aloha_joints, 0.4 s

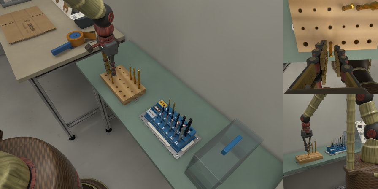R joints -40 20 27 90 0 44 26, 481 373 976, -1 0 -100, 23 -97 0, 13. Torso joints 263. Camera 360 -275 1576, 25 59 -77, 92 -40 -1
[-0.690, 0.340, 0.473, 1.569, 0.002, 0.760, 0.456, 0.10, 0.263]

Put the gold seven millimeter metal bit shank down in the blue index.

[-0.690, 0.340, 0.473, 1.570, 0.002, 0.761, 0.456, 0.00, 0.263]
